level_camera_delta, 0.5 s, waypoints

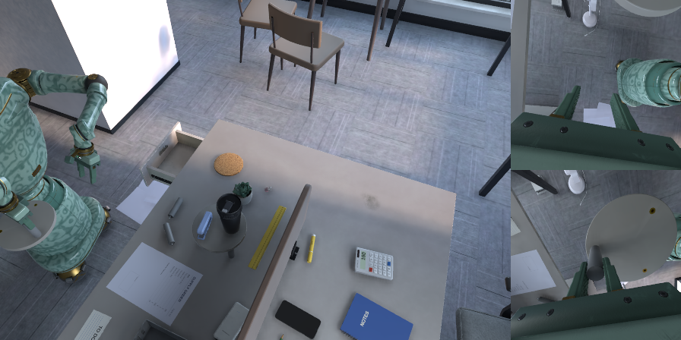R -794 1072 617, 0 100 0, -87 0 49, 25. L -685 1138 870, -18 94 -29, -86 0 51, 53. Base. Camera 2053, 0 78 62, 100 1 0

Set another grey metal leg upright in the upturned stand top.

R500499500501500501490 L500500500500500500500 B543490515
